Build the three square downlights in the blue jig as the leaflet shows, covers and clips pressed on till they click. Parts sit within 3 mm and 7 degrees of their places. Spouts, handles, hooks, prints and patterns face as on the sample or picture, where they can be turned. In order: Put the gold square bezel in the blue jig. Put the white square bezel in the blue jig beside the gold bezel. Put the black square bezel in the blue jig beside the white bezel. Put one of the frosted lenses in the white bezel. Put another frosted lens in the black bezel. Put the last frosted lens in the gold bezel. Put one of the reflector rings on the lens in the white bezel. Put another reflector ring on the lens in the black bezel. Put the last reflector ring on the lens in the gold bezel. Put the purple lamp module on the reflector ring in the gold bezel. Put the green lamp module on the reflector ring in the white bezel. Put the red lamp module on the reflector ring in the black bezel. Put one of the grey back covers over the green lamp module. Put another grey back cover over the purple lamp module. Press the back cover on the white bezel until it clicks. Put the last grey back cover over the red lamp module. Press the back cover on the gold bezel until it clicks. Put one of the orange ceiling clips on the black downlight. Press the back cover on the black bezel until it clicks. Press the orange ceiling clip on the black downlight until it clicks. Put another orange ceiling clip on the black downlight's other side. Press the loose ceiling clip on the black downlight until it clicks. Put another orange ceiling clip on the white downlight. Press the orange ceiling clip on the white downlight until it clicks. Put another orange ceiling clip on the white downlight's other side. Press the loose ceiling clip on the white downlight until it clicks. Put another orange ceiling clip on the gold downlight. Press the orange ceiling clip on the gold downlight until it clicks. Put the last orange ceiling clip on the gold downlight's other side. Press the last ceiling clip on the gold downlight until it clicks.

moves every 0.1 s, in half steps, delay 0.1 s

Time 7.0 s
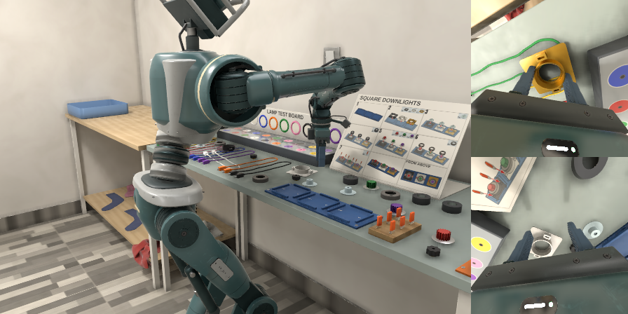C516 R575607600500600500492500400067e577526528 L464612752500600500600500501055e438536686

R433508544 L518436472499492498500
R451516532 L533442445500482500500
R475516517 L545462422500476500500
R492510506 L552486411500474500500
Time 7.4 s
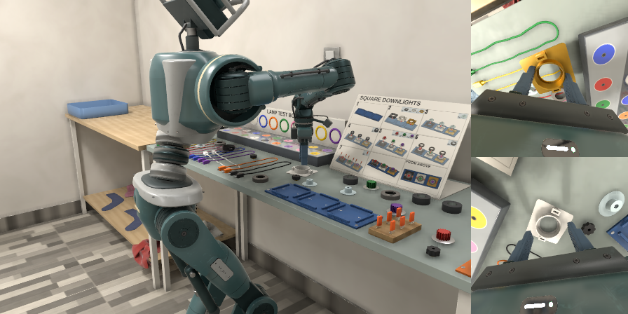C516 R562609608500600500492500400067e574527539 L469599745500600501600500510055e428532683

L547502418500476500500
R502502499 L538508436497480500500
L521506462497488500500
hold
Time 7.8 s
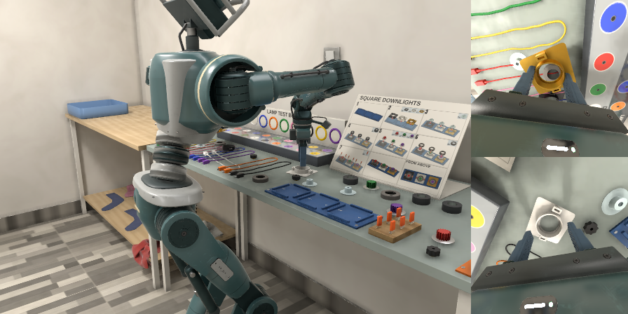C516 R562610608500600500492500400067e573528540 L478599729500600500597500525055e422533681

hold
hold
R500512500
R501526502
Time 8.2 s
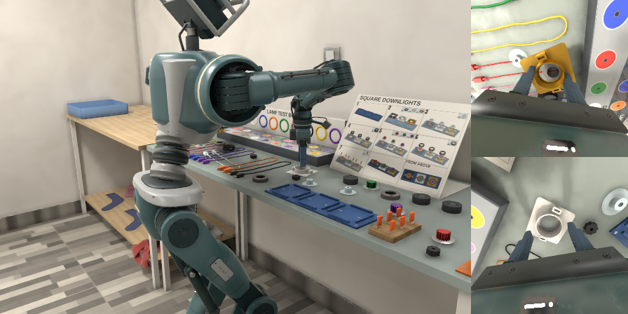C516 R562610608500600500492500400067e573528539 L478600728500600500597500526055e421533681

R500534503
R498532501
R497520500
R500508500
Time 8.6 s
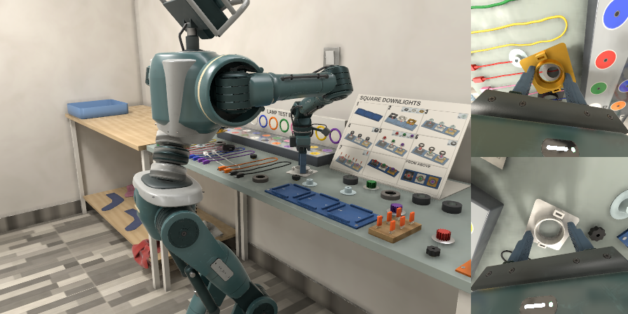C516 R562617609500600500492500400067e573532541 L478600729500600500597500526055e421533681

hold
R500500500500500500483
hold
hold
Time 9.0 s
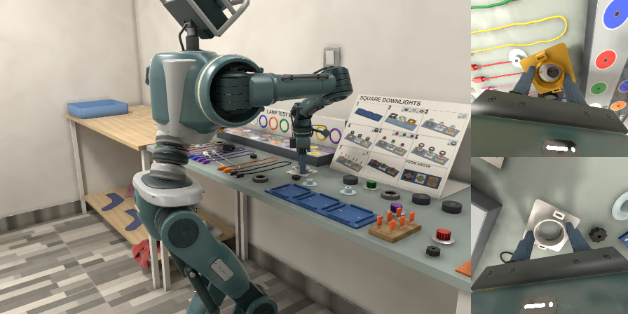C516 R562617609500600500492500400057e573532541 L478600728500600500597500526055e421533681

hold
R500498500 L500498500
R500490500500500500495 L500484500
R502478499 L500470500
R500460497 L500476500
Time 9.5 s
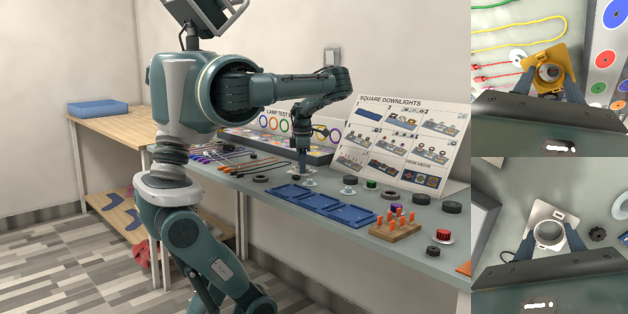C516 R562616609500600500492500400054e573532541 L478598729500600500597500526055e421533681

R496446493501502502500
R493440469500514500500
R489446445500526500500
R485464440498528501500
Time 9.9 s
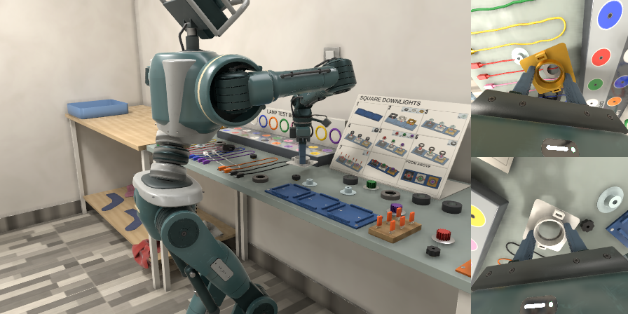C516 R561606606500600500488500401054e574525536 L478595729500600500597500526055e421533680

R488480450498522501500e508472460
R493492472498512501500
hold
hold
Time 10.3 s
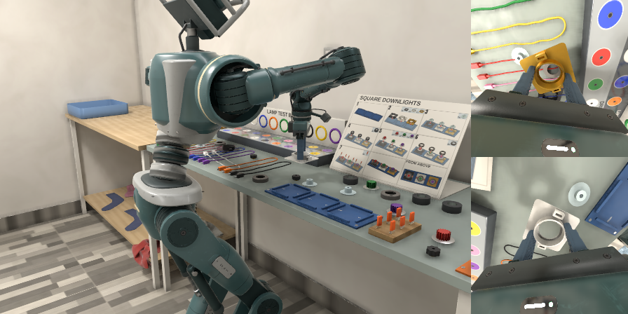C516 R559600596500600500472500404054e577519528 L478595728500600500597500526055e421533680

hold
B499498497
B497492486
B495484472
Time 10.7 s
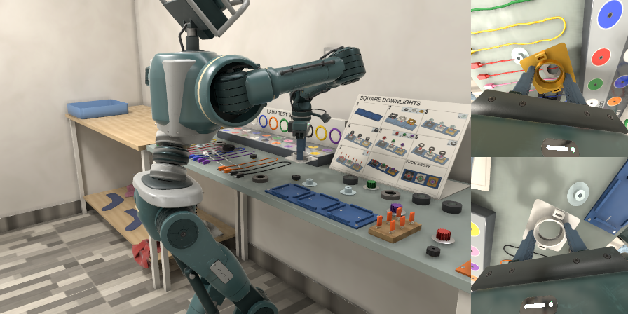C516 R559600595499600500472500404054e576519527 L478595728500600500597500526055e421533680

B493477459
B491472450
B490469446
B490471449
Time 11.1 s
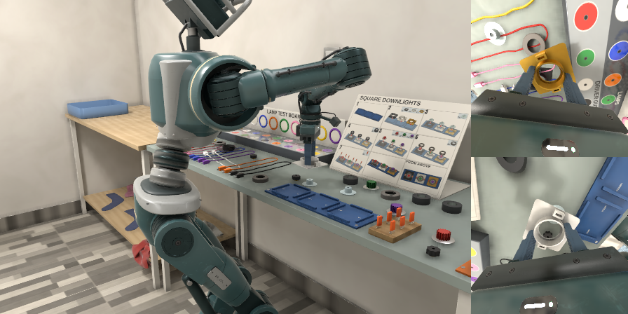C516 R564601575499600500461500408054e574519506 L499596717500600500599500515055e437533675

B492475455
R498500501 B494481465
B496488479
hold
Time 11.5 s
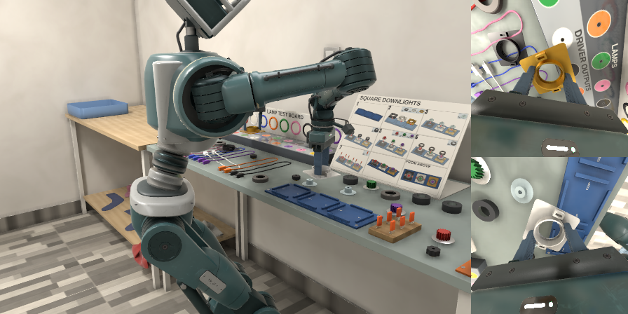C516 R568600550499600500449500414054e568519480 L522595699500600500600500501055e455533667

hold
L500502503499500498500
hold
hold
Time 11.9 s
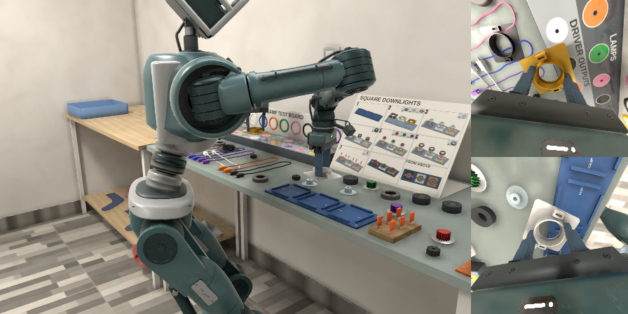C516 R567601548499600500448500414054e567519478 L524596697500600500600500500055e456533666

hold
hold
hold
B501497500
B501494500
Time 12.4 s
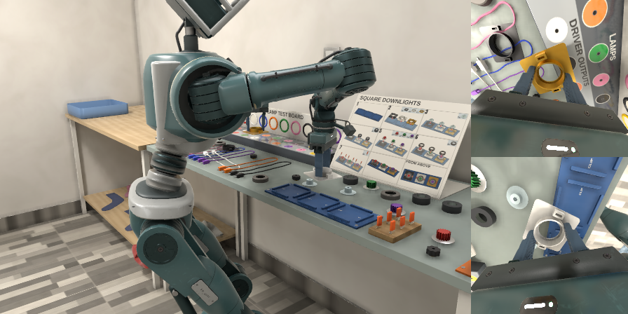C516 R568600548499600500448500414054e567519478 L524595697500600500600500500055e456533666

B501495500
hold
hold
hold
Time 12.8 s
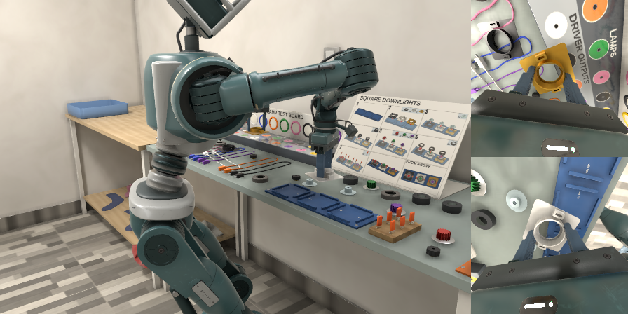C516 R568600546499600500448500414054e568519476 L525595696500600500600500500055e457533664

hold
R496494473 L508498472
R491490445 L516498443
R487486418 L523496414
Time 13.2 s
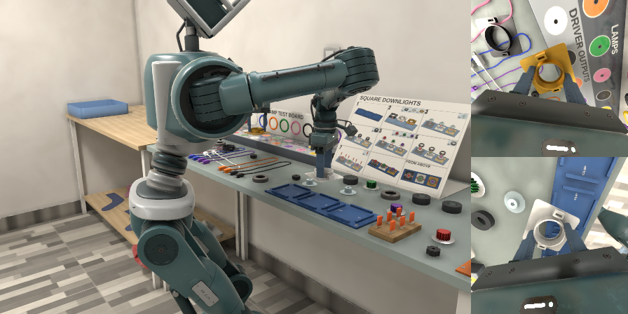C516 R568600543500600500448500414054e568519474 L526595692500600500600500500055e457533664

R482484401 L527496398
R481486394 L531496392
R481488394e465486397 L531496392
R482492393e456490399 L530496391
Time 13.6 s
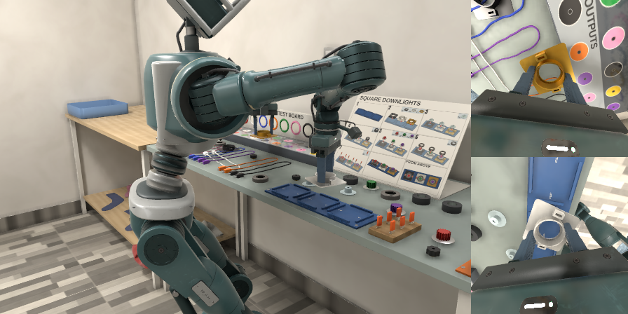C516 R564597522500600501448500415054e564516454 L532594671500600500600500500055e457533664

R482496393e448498395 L531496389
R481500391e438508396 L532498391500500500500
R481504391e428516399 L531502392
R481508394e419524404 L531502392
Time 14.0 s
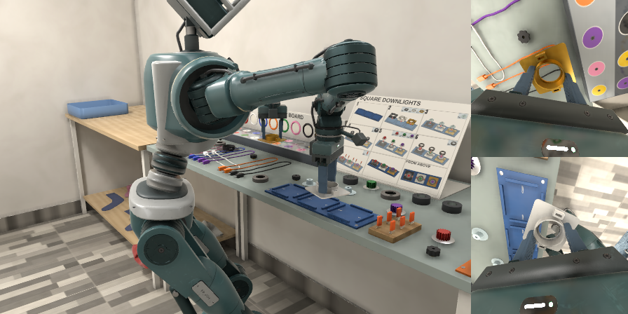C516 R560596499499600501448500414054e553516431 L539594647500600500600500500055e465532665

R481510394 L531500392
R482514393e394552411 L530500391e582490490
R483518397 L531502392e588488485
R485516412 L532502391
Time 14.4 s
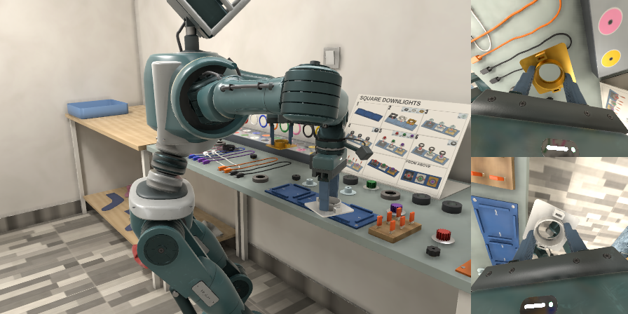C516 R556599476499600501448500414054e533523410 L546594623500600500600500500055e481531664

R487512433 L531504392
R492508462 L531506392
L531506392
L532506391e595498446
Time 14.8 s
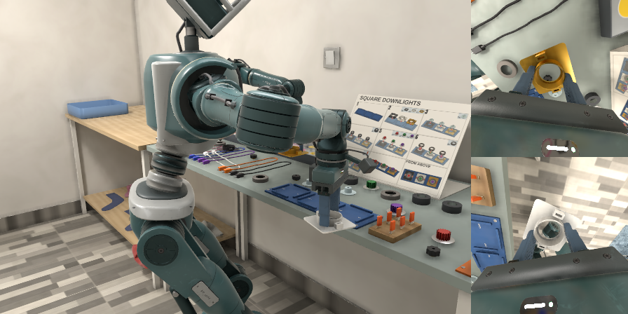C516 R554601464499600500448500414054e516531401 L552595600499600500600501500055e502530658

L531506392499500498500e592498435
L530506391e589502425
L530508391e582508420
L531510392e576508412
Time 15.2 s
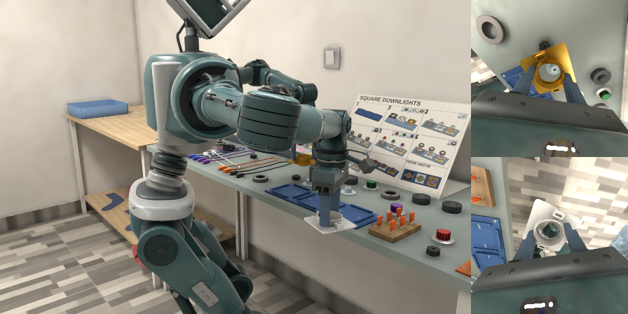C516 R554601464499600500448500414054e516531401 L559597576500600500600500500055e523530644

L531510392
L531510392
L531508392
L531512392
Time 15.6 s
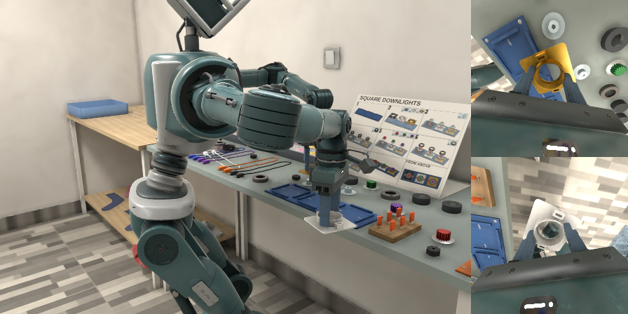C516 R554601464499600500448500414054e516531401 L566599553499600500600501500055e538532625

L531512392
L531514392
L531514392
L531514392
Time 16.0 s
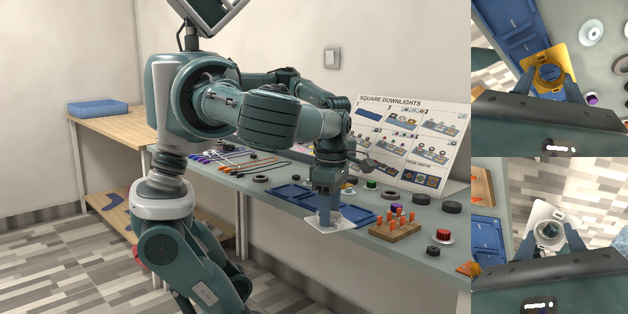C516 R554601464499600500448500414054e516531401 L573602530499600500600501500055e546536602

L530516398
L525528420
L518536449
L509528477
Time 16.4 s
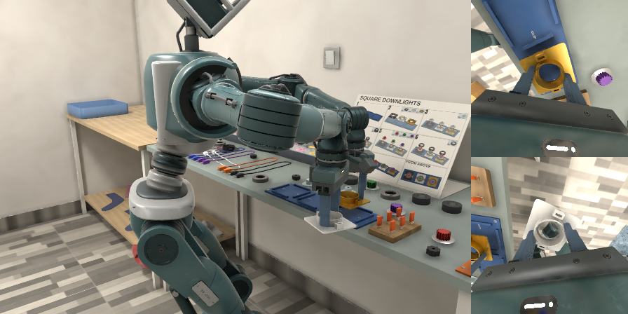C516 R554601464499600500448500414054e516531401 L578607510499600500600501500055e546540579

L505512496
hold
hold
L500500500
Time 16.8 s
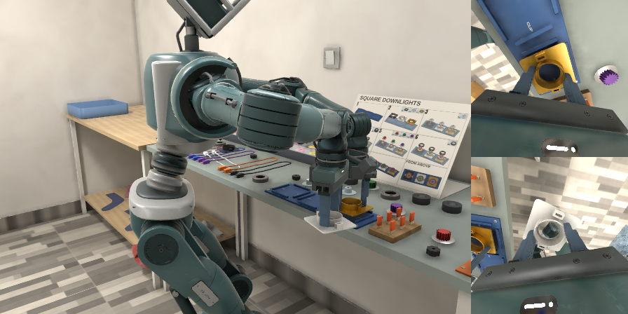C516 R554601464499600500448500414054e516531401 L579609508500600500600500500055e546542575

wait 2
L500506500502498499500
L498512501502496499500
L497516500
L500518500
L500516500
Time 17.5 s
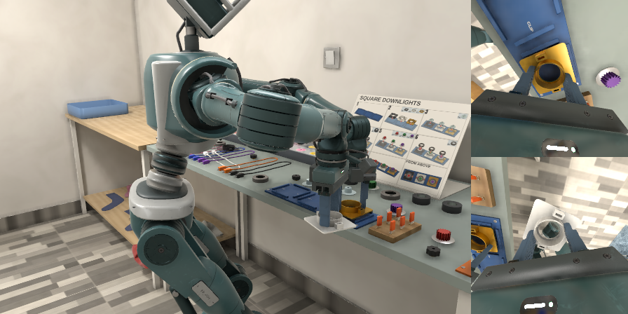C516 R554601464499600500448500414054e516531401 L579611508500600500600500502055e545543574

L500512500500500500510
hold
hold
L500500500
